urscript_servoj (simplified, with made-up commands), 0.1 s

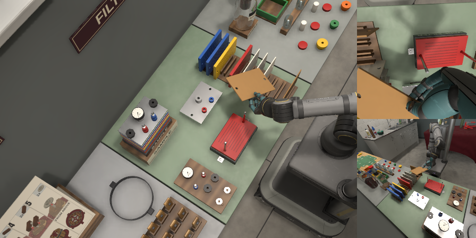R joints -10 -15 24 118 -30 58 -76, 402 93 1009, 69 -65 -32, 3 46 -89, 0, tips 14 38 102, 17 49 105, 3 49 105. Torso joints 430. Base. Camera 220 682 2215, 28 -28 -92, -83 -56 -8
servoj([-0.1759, -0.2666, 0.4219, 2.0664, -0.5309, 1.0059, -1.3320])
rq_move(255)
set_thumb([0.014, 0.038, 0.102])
set_index([0.017, 0.049, 0.105])
set_middle([0.003, 0.049, 0.105])
set_torso([0.430])
set_base([0.000, 0.000, 0.0000])

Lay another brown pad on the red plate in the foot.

servoj([-0.2438, -0.1544, 0.5843, 2.0585, -0.7567, 1.0788, -1.3846])
rq_move(254)
set_thumb([0.015, 0.050, 0.097])
set_index([0.018, 0.042, 0.102])
set_middle([0.003, 0.045, 0.103])
set_base([0.000, 0.000, 0.0001])
